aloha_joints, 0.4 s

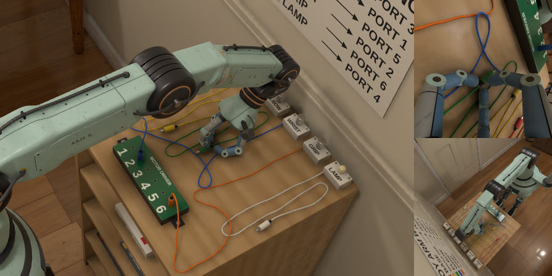R joints -4 73 38 2 98 -116, 512 50 8, -61 -1 -80, -40 87 30, 19, tips 0 -17 132, 15 9 133, -15 11 133. Torso joints 264. Base. Camera -89 -635 1249, 39 46 -80, 84 -53 11
[-0.073, 1.278, 0.659, 0.030, 1.706, -2.025, 0.13, 0.000, -0.017, 0.132, 0.015, 0.009, 0.133, -0.015, 0.011, 0.133, 0.264, 0.000, 0.000, 0.000]

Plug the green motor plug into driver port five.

[-0.073, 1.290, 0.651, 0.033, 1.709, -2.030, 0.04, 0.000, -0.011, 0.132, 0.009, 0.005, 0.133, -0.010, 0.006, 0.133, 0.264, 0.000, 0.000, 0.000]
